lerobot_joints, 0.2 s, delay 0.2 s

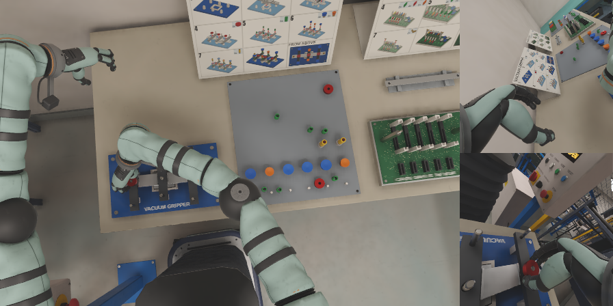R joints 80 3 -71 45 135 -84 -55, 439 143 59, 0 0 -100, -61 79 0, 26, tips 13 20 105, 20 58 105, 5 59 105. L joints 91 31 -43 36 118 -95 -12, 662 124 296, 0 0 -100, -49 87 0, 50, tips 13 -8 105, 20 -71 106, 5 -71 106. Torso joints 300. Base. Camera 308 -125 1042, 17 -2 -99, -15 -99 0
{"right_j1.pos": 80.2, "right_j2.pos": 2.6, "right_j3.pos": -71.2, "right_j4.pos": 45.2, "right_j5.pos": 135.0, "right_j6.pos": -84.3, "right_j7.pos": -54.9, "right_grip.pos": 32, "right_thumb_x.pos": 12.7, "right_thumb_y.pos": 20.1, "right_thumb_z.pos": 104.6, "right_index_x.pos": 19.9, "right_index_y.pos": 58.1, "right_index_z.pos": 105.1, "right_middle_x.pos": 5.1, "right_middle_y.pos": 58.8, "right_middle_z.pos": 104.9, "left_j1.pos": 90.9, "left_j2.pos": 31.2, "left_j3.pos": -42.9, "left_j4.pos": 35.6, "left_j5.pos": 118.1, "left_j6.pos": -94.6, "left_j7.pos": -12.0, "left_grip.pos": 62, "left_thumb_x.pos": 12.6, "left_thumb_y.pos": -8.1, "left_thumb_z.pos": 104.6, "left_index_x.pos": 20.3, "left_index_y.pos": -70.6, "left_index_z.pos": 105.5, "left_middle_x.pos": 5.4, "left_middle_y.pos": -70.7, "left_middle_z.pos": 105.6, "t1.pos": 299.8, "forward.pos": 0.0, "left.pos": 0.0, "turn_left.pos": 0.0}

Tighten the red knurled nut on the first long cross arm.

{"right_j1.pos": 80.2, "right_j2.pos": 11.7, "right_j3.pos": -78.4, "right_j4.pos": 63.6, "right_j5.pos": 121.7, "right_j6.pos": -61.2, "right_j7.pos": -32.6, "right_grip.pos": 9, "right_thumb_x.pos": 13.5, "right_thumb_y.pos": 33.6, "right_thumb_z.pos": 101.6, "right_index_x.pos": 19.1, "right_index_y.pos": 53.1, "right_index_z.pos": 104.3, "right_middle_x.pos": 5.1, "right_middle_y.pos": 53.8, "right_middle_z.pos": 103.9, "left_j1.pos": 90.8, "left_j2.pos": 31.2, "left_j3.pos": -42.9, "left_j4.pos": 35.8, "left_j5.pos": 118.1, "left_j6.pos": -94.5, "left_j7.pos": -12.0, "left_grip.pos": 62, "left_thumb_x.pos": 12.7, "left_thumb_y.pos": -7.8, "left_thumb_z.pos": 104.6, "left_index_x.pos": 20.3, "left_index_y.pos": -71.2, "left_index_z.pos": 105.5, "left_middle_x.pos": 5.4, "left_middle_y.pos": -71.2, "left_middle_z.pos": 105.7, "t1.pos": 300.6, "forward.pos": 0.0, "left.pos": 0.0, "turn_left.pos": 0.0}
